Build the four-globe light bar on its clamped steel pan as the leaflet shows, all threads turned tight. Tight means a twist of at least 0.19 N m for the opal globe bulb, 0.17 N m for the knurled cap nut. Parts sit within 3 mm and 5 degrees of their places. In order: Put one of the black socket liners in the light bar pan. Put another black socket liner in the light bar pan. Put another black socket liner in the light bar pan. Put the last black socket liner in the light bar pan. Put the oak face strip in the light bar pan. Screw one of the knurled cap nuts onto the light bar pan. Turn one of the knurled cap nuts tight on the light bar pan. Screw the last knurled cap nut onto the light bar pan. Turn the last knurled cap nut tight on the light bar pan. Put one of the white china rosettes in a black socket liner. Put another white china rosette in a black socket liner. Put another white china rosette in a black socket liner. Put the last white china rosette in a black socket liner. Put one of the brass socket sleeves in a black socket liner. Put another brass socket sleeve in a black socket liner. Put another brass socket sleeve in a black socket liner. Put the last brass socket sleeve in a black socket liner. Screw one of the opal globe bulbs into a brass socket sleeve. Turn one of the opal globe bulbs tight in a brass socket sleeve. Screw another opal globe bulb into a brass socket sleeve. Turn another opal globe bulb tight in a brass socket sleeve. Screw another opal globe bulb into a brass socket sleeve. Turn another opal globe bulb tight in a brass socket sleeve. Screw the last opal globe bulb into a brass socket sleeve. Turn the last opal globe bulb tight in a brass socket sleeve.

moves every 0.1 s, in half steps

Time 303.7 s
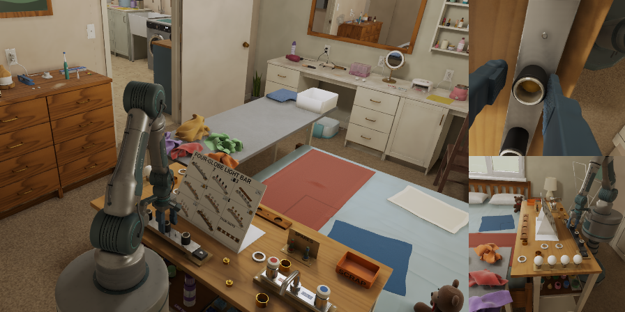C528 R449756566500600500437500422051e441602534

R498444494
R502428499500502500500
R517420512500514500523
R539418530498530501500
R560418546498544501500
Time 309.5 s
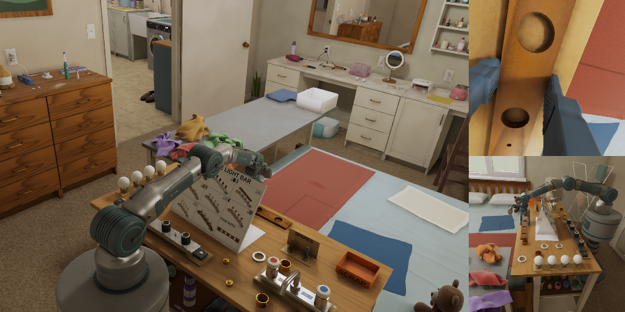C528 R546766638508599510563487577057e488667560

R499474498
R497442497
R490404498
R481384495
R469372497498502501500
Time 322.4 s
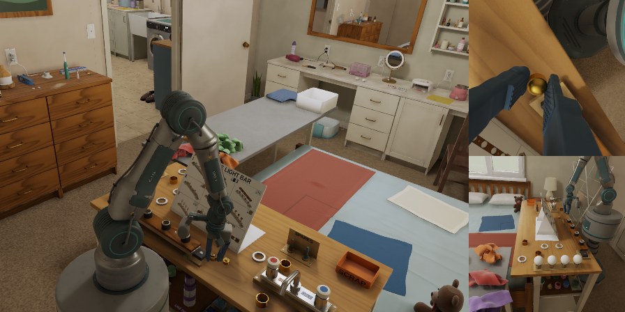C528 R499751523490600500400490502024e472599506

R425464562500416500500
R425466564500416500500
R425470564499416502500
R425476566501416503500
R426480567502416501500
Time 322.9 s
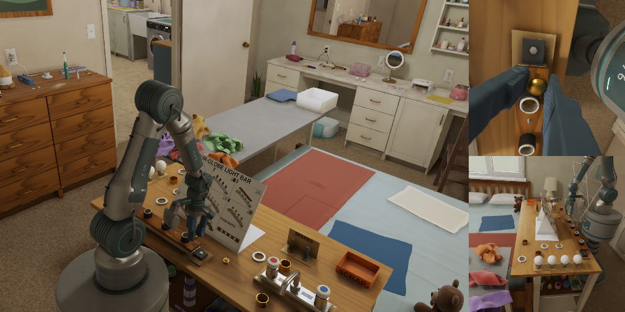C528 R479742541494599492430490429024e455594512

R426486567501416501500
R426488568501414502500
R425494568501414502500
R425496572501416502500
R423498572500416502500
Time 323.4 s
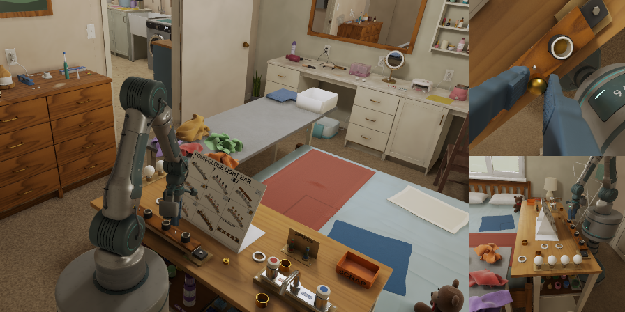C528 R461739558501599489497489401024e443594518

R424498572500416502500
R425498571502416502500
R426500571501416502500
R426502572502416501500
R426506571502414501500
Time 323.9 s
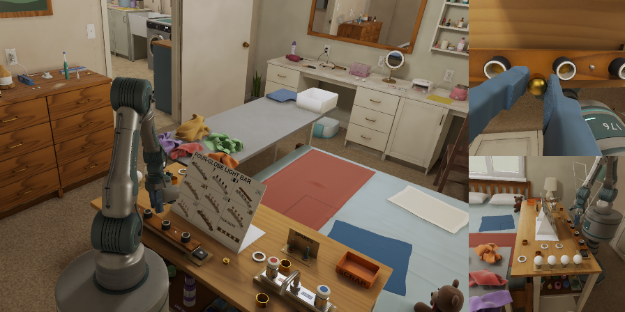C528 R442738577508599492565489425024e433598527

R425508570502414501500
R426512567501416502500
R432518562501422502500
R441526555501432502500
R458534538502452501500
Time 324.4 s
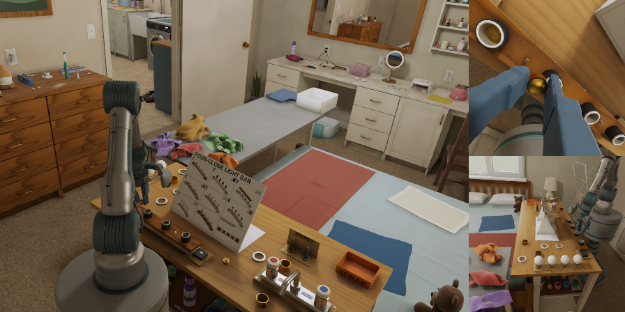C528 R425742593511599498598489485024e423603536

R475536522502470502500
R491524509
R498510502500496500500
R500502498
hold
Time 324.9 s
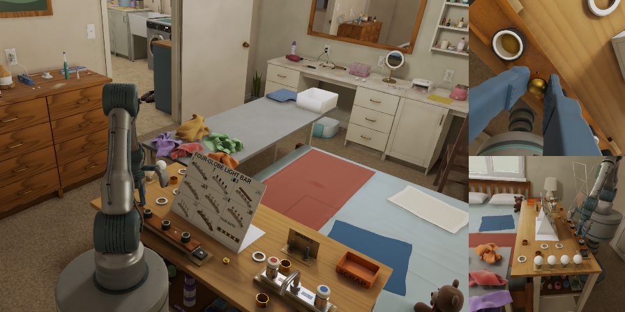C528 R421747597511599500599489499024e421607541

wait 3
R504500496
hold
hold
R500500496
hold
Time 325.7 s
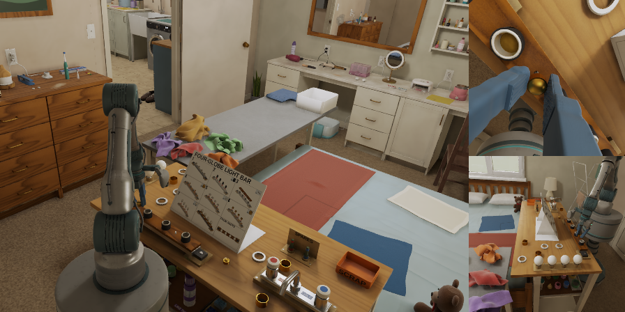C528 R422747596511599500599489499024e421607540

hold
R500510498
R502520500
R502524500
R500518498502500502500
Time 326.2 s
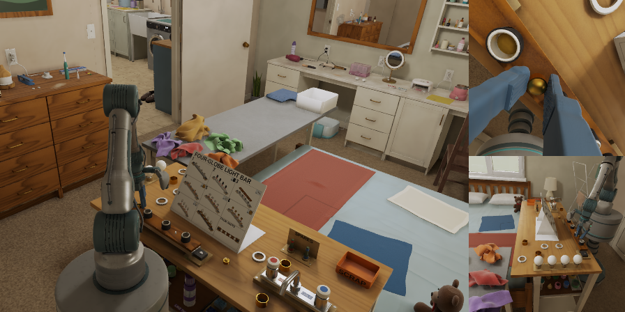C528 R422750597511599499599489499024e421608543

R500514496
R500512496
R500512498
R500510498
R500510498
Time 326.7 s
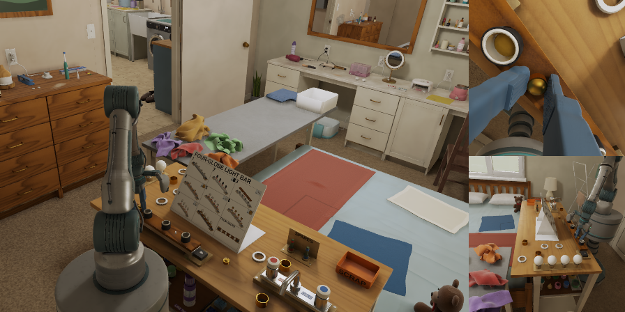C528 R422753596510599500599490499024e421610544

R500508498
hold
hold
R502504494500526500500
R500504490500554500500
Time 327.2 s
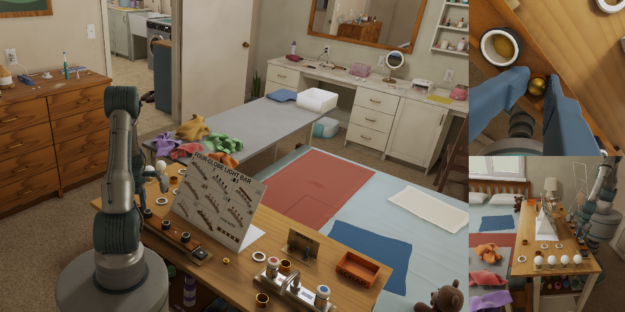C528 R422753596510599500599490493024e421610545

R499504488500586500500
R495504485500606500500
R493504486500620500500
R490504487501622502500
R488504490500622503500
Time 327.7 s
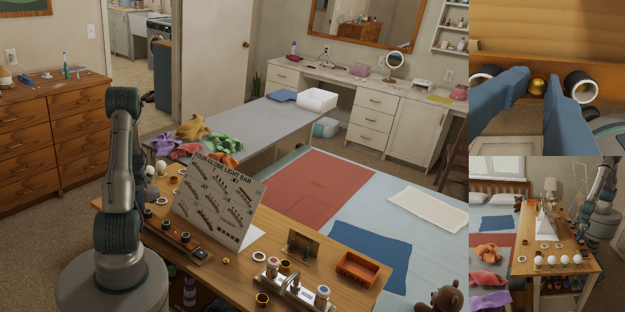C528 R421753594507599493565489425024e422611546

R487504491500622503500
R487504495499622502500
R486504497500622502500
R486504500500622502500
R486504503500622502500
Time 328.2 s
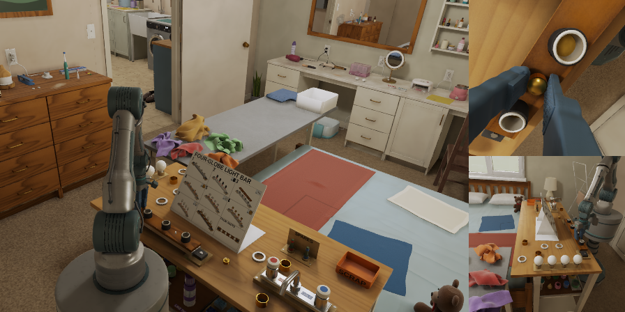C528 R417753593497600491467490406024e424611546

R490504507501622502500
R492504509501622502500
R494504510500622503500
R496504512501622503500
R499504512499622502500
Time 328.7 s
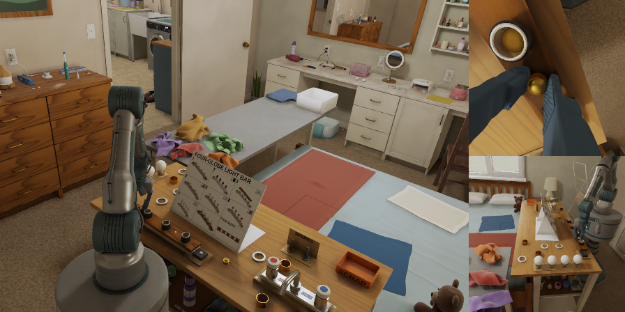C528 R415754596490600500401490493024e425610545

R503504512500622502500
R506504511502622502500
R508504510503622501500
R510504508503618501500
R511504506501614501500
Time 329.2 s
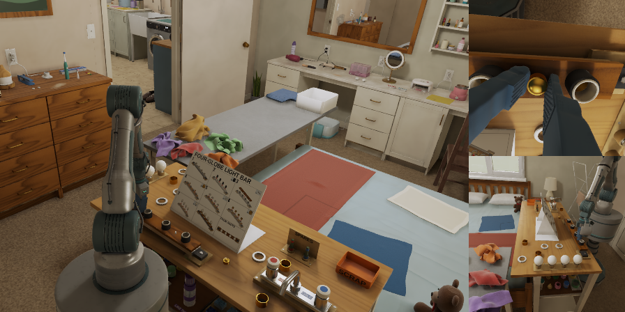C528 R416754599495600508445491583024e423609544

R512504503503612502500
R513504501504610502500
R515504499502612500500
R514504496502614500500
R513504493502606500500
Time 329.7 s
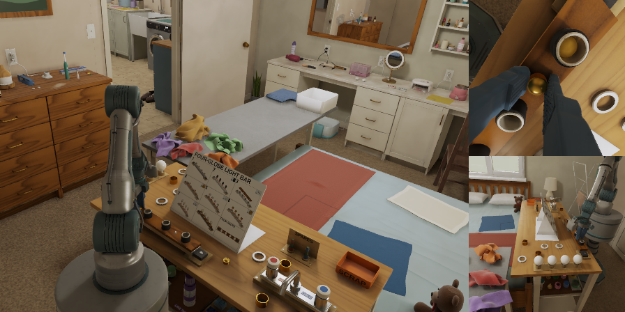C528 R419754599504599509538490592024e422609544

R510504494502586499500
R507502493502558499500
R505502496502528499500
hold
R501502499501502499500
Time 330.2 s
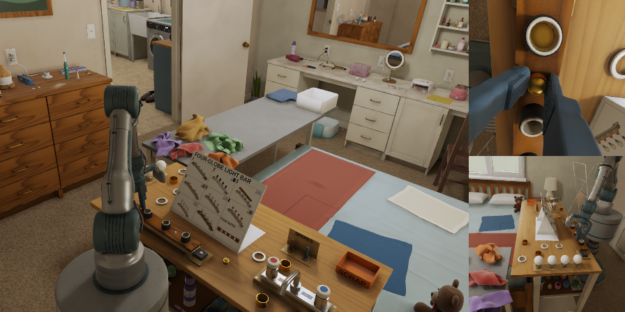C528 R421754599508599507573490567024e421609544

hold
hold
R501504499501500499510
R501504499501500499507
hold
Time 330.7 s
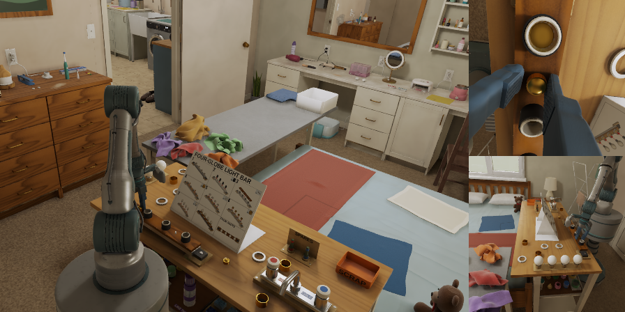C528 R421754599508599507574489567034e421610544

hold
R500500497500496500500
R500500500500474500500
R497496503500448500500
R493486504500420500500
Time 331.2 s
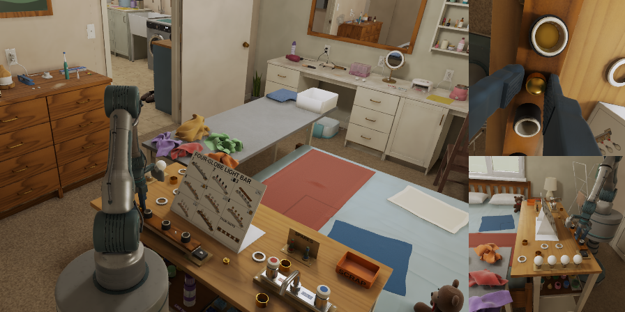C528 R421754599507599508561489579031e422609544

R489476506500400500500
R488468502500388500500
R487468498500384500500
R485474494500384500500
R485486493500386500500
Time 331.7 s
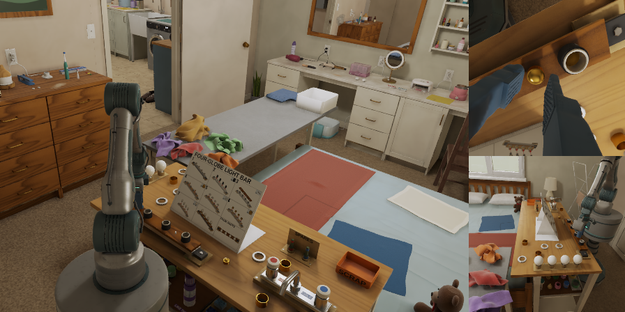C528 R417747600498599510472490595031e423605539

R486494490500384500500
R489498487500382500500
R491500485500380500500
R495502484500380500500
R498502483500378500500
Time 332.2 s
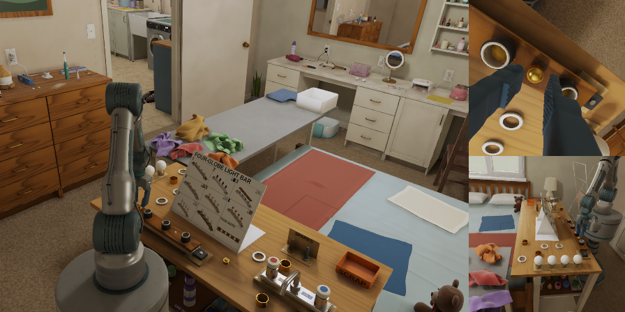C528 R415746597491600503404490525031e425605539

R501500481498380501500
R503500482498380500500
R507502483500380500500
R508502484501380498500
R512502486499380497500
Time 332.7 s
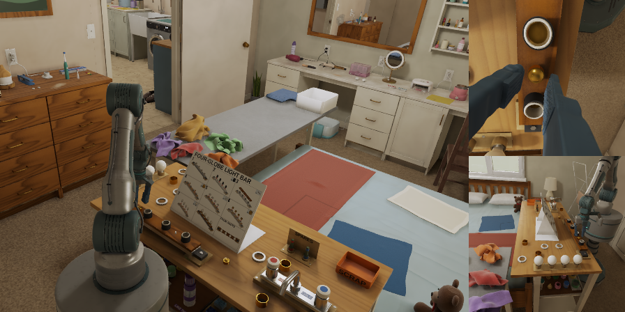C528 R415746594492599494423490437031e424606541

R513500490499380499500
R516502492499380498500
R518502496500380500500
R516502500500380498500
R516512505500380498500
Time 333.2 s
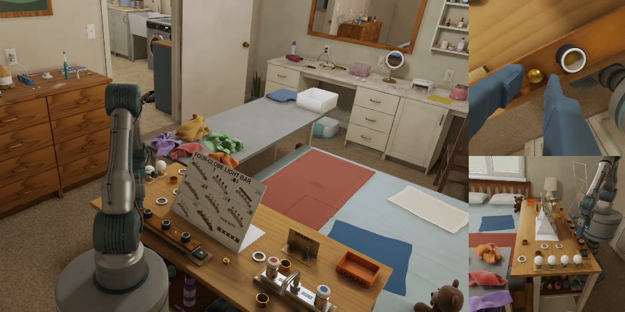C528 R419746593503599490527490404031e423607541

R513524506501380498500
R511534508500382500500
R509536511501382498500
R506530511502396499500
R501518506502418499484
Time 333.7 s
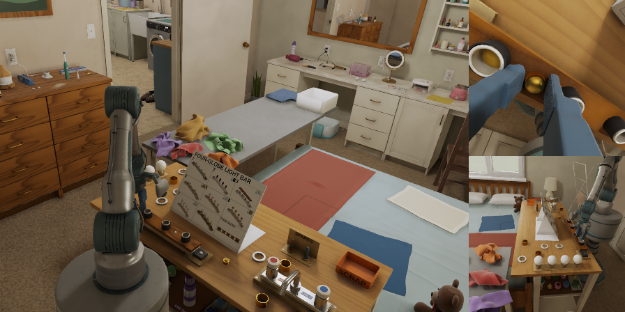C528 R422753595510599497596489473029e421610545

R497508503500450500500
R496504501500478498500
hold
hold
R500500496502518502500
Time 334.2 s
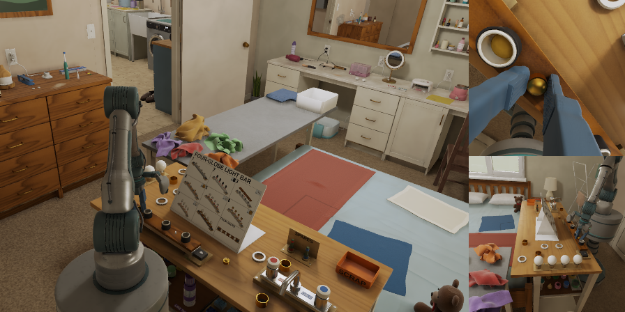C528 R422754596511599499599489495024e421611545

R500500494502544502500
R497500490500576500500
R496500489500600500500
R492500488500616500500
R490500490500620500500
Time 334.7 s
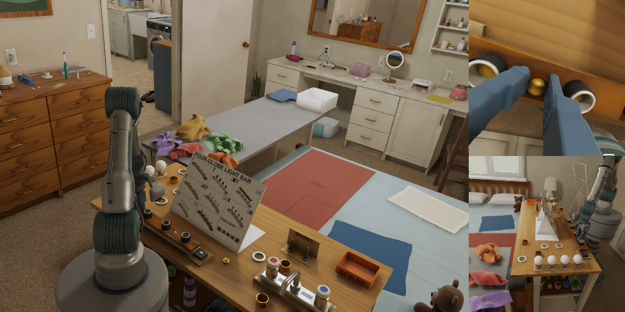C528 R421754594509599495581490443024e421611546

R489500491501620502500
R488500493500620503500
R488500497499620502500
R488500499500620502500
R488500502500620500500
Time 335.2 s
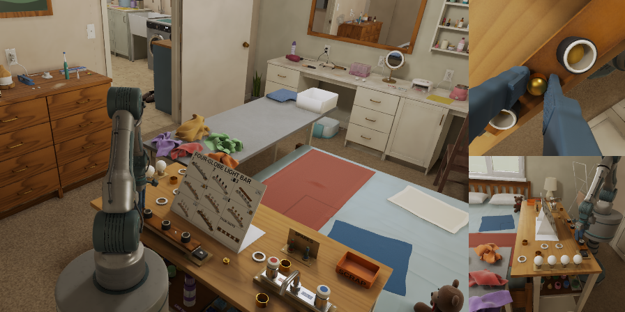C528 R418754593499600490490490401024e423611547

R489500504500620502500
R492500506501620502500
R494500509501620502500
R496500510500620503500
R498500511501620503500
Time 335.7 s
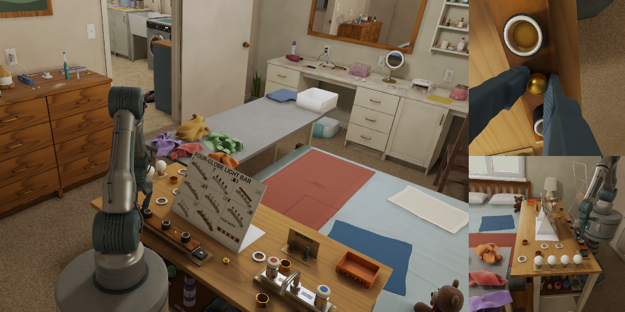C528 R415754595491600497405490469024e424611546

R501500511501620503500
R503500510500620502500
R507500509500620502500
R509500508501620502500
R510500506503616501500
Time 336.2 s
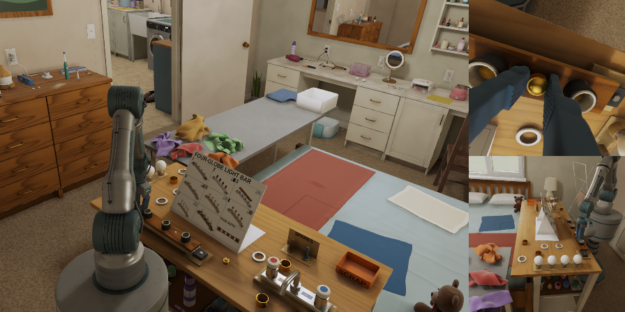C528 R416754599493600506426490567024e424610545

R511500503503612500500
R512500501502610501500
R512500499502608501500
R513500497502610500500
R512500495502612500500
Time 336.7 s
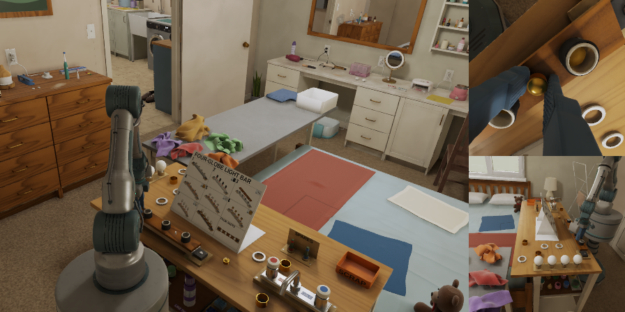C528 R419754600502600509514490599024e422609544

R511500492502608500500
R508500493502590499500
R505500493502568499500
R503500495502536499500
hold
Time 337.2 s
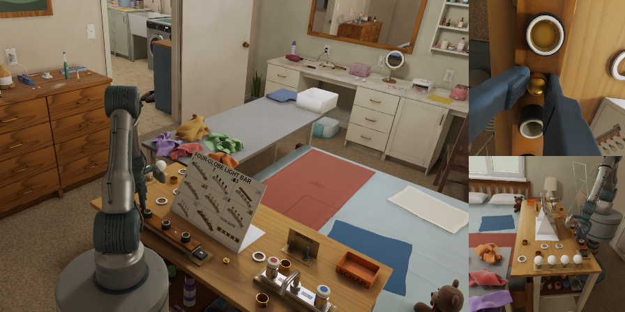C528 R421754599507600506573490567024e421610544

hold
R500500497501500499510
R500500497501500499507
hold
hold
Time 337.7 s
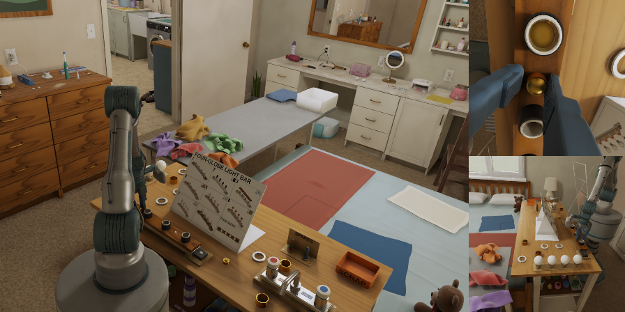C528 R421754599508599507574490567031e421610544

hold
R497498500501482501500
R497498503500456500500
R494490506500426500500
R491478505502404499500
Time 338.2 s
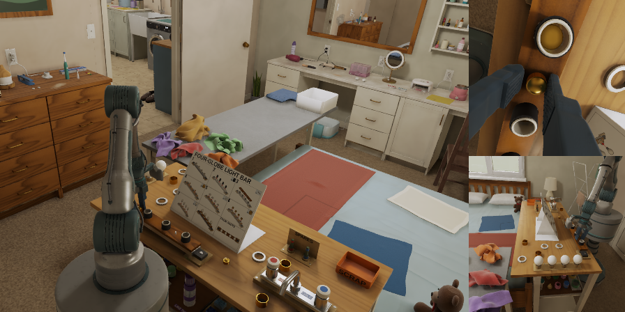C528 R420754599507599508559490580031e422609544

R488468503502390499500
R485466500500386500500
R485472497500384500500
R486482494500386500500
R488492491500384500500
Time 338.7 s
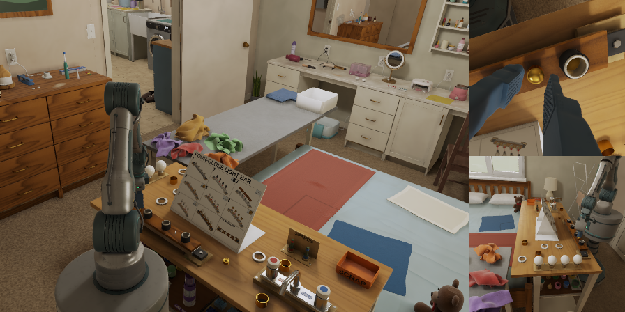C528 R417746600496599510459489591031e424605539

R488498488500382500500
R491500486500380500500
R492500483500380500500
R497500483499380498500
R500502481499380498500
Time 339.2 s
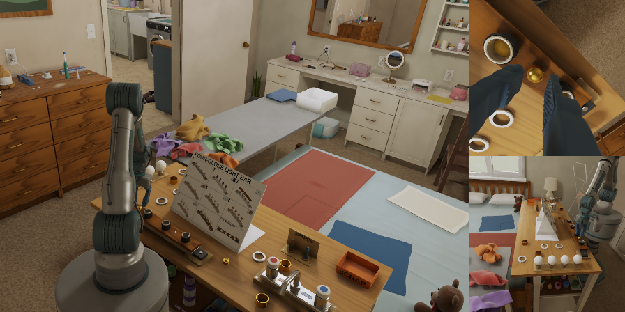C528 R414746597490599503403490521031e425605539

R502502482498378500500
R506502482498380500500
R509500484500380500500
R511502485500380500500
R514500488500380500500
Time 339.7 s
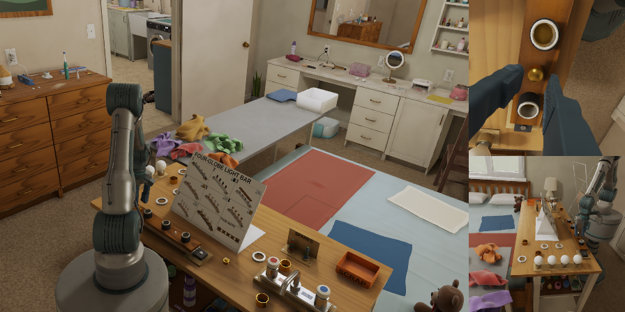C528 R416746593494599492442490419031e424607541

R514502492500380497500
R515500495501380497500
R516502499500380498500
R516508502500380498500
R515522505500382498500
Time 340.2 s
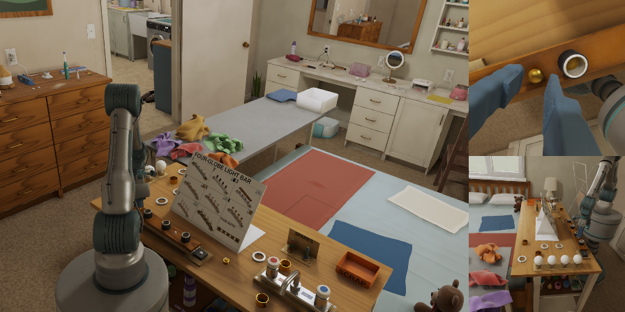C528 R420746593504599491541490410031e423607541

R512532508501382498500
R510536510501380498500
R506532510500390500500
R502520508500410500500
R498510507502440499486
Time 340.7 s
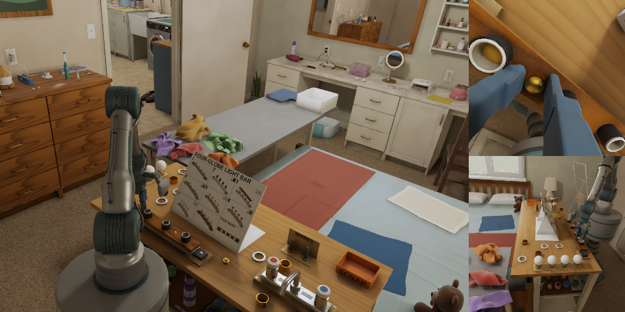C528 R422754596510600498598490482031e421610545

R496506503502470498500
hold
hold
R500502496500514500500
R500502494500536500500
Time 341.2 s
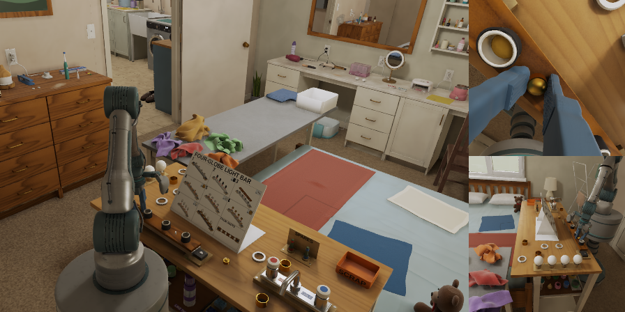C528 R422754596511599499599489494024e421611545

R497502490500566502500
R496502488500596502500
R493502488501614502500
R490502487500622500500
R490502490500622500500
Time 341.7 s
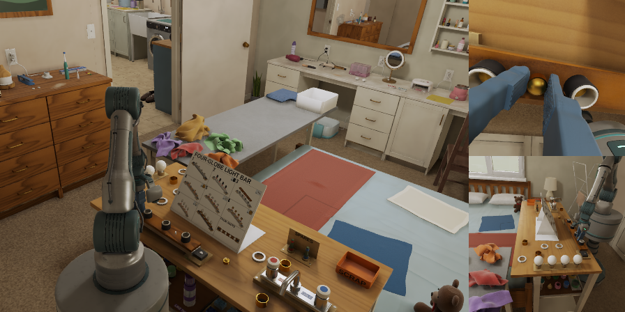C528 R420754594507599492565489425024e421611546

R488502492502622501500
R487502495501622503500
R486502498499622502500
R486502501500622502500
R488502503500622502500
